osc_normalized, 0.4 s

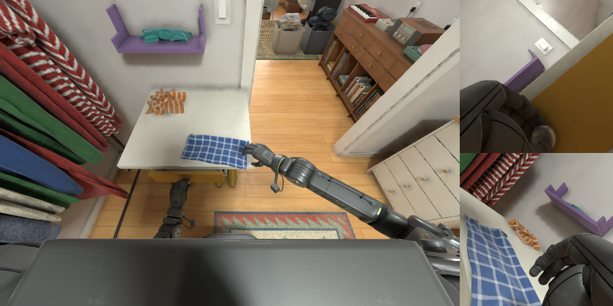R 431 -76 891, 36 39 -85, 57 63 53, 41, tips 13 12 105, 18 66 105, 3 66 105, -10 66 102, -23 68 92. L 380 199 743, 87 -10 -49, -49 5 -87, 12, tips 14 -33 102, 19 -58 106, 3 -56 106, -10 -49 102, -23 -51 92. Base. Head 0 57. Camera 122 0 1414, 54 0 -84, 0 -100 0

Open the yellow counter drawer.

[0.000, 0.000, 0.000, 0.000, 0.000, 0.000, -0.02, 0.000, 0.000, 0.000, 0.000, 0.000, 0.000, 0.000, 0.000, 0.000, 0.000, 0.000, 0.000, 0.000, 0.000, 0.000, -0.194, 0.001, -0.001, 0.000, 0.000, 0.000, 1.00, -0.005, 0.022, 0.018, -0.004, -0.007, 0.000, 0.001, -0.007, 0.000, 0.000, 0.000, 0.000, 0.000, 0.000, 0.000, 0.000, 0.000, 0.000, 0.000, 0.000]
